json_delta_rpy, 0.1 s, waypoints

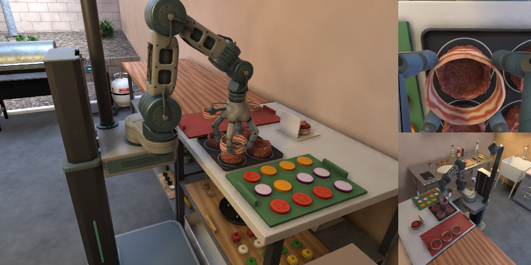R 353 -170 77, 0 0 -100, 70 72 0, 95, tips 0 -57 158, 57 0 158, 0 57 158, -57 0 158. Base. Camera -99 -903 527, 35 83 -44, 92 -39 1

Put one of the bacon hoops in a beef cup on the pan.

{"arm": {"position": {"x": 0.0, "y": -0.2, "z": -15.9}, "rotation": {"roll": 0.4, "pitch": 0.2, "yaw": 0.4}, "grip": 0.50, "thumb": {"thumb_x": 0.0, "thumb_y": 3.5, "thumb_z": -0.1}, "index": {"index_x": -5.9, "index_y": 0.0, "index_z": -0.2}, "middle": {"middle_x": 0.0, "middle_y": -5.9, "middle_z": -0.3}, "ring": {"ring_x": 5.8, "ring_y": 0.0, "ring_z": -0.3}}}
